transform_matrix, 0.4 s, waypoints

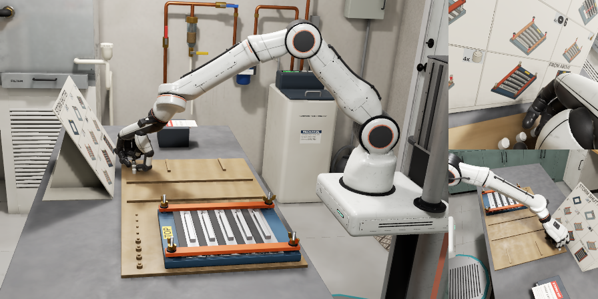R 769 -207 6, 0 0 -100, 71 -71 0, 12, tips 25 43 155, 25 90 156, 9 62 105, -14 57 94, -31 56 84. Base. Camera 795 1361 645, -19 -92 -34, -98 18 5
matrix: 0.708 0.706 0.002 0.769 0.706 -0.708 -0.003 -0.207 -0.001 0.004 -1.000 0.006; gripper: 0.012; thumb: 0.025 0.043 0.155; index: 0.025 0.090 0.156; middle: 0.009 0.062 0.105; ring: -0.014 0.057 0.094; little: -0.031 0.056 0.084
base: 0.000 0.000 0.000

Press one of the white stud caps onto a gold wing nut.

matrix: 0.709 0.705 0.001 0.768 0.705 -0.709 -0.003 -0.206 -0.002 0.002 -1.000 0.003; gripper: 0.007; thumb: 0.025 0.047 0.155; index: 0.025 0.086 0.157; ring: -0.014 0.057 0.093; little: -0.030 0.056 0.084
